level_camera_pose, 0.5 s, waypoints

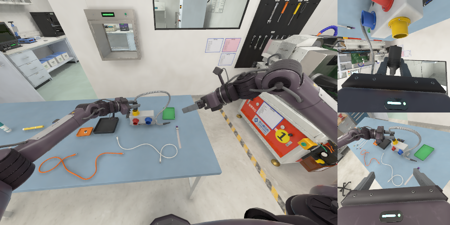R 102 310 381, -70 64 31, 59 28 75, 110. L -209 452 582, 65 36 66, -65 -17 74, 31. Camera 641, 0 67 74, 100 0 0
R526577345430564531559528575110 L448613396565536566435483574031

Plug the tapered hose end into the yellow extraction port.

L444616400561534572424500565000
